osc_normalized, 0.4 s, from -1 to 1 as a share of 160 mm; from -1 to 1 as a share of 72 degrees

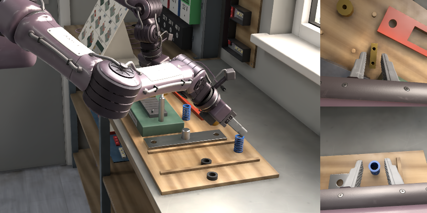R 645 -209 86, 71 2 -70, 3 -100 0, 41. L 556 208 54, 28 14 -95, 44 -90 0, 28. Base. Camera 60 -1318 698, 28 87 -41, 95 -30 3

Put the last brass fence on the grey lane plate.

[0.000, 0.000, 0.000, 0.000, 0.000, 0.000, 0.26, 0.012, 0.004, -0.124, 0.000, 0.000, 0.000, 0.49, 0.000, 0.000, 0.000]
